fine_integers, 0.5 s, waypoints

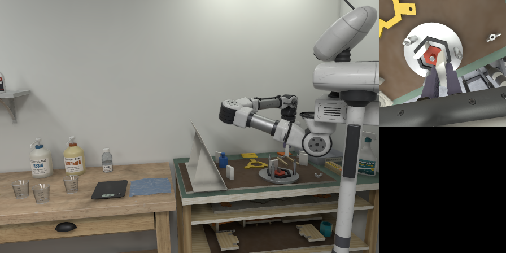R 410 -283 1001, 1 0 -100, -93 -36 -1, 14. Base. Camera 89 1214 1416, 50 -84 -21, -86 -51 -3
41037,-28258,100127,-25869,17809,-131,1356,0,0,0

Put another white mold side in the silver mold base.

40360,-27168,94356,-26070,17516,9,1071,6,6,0
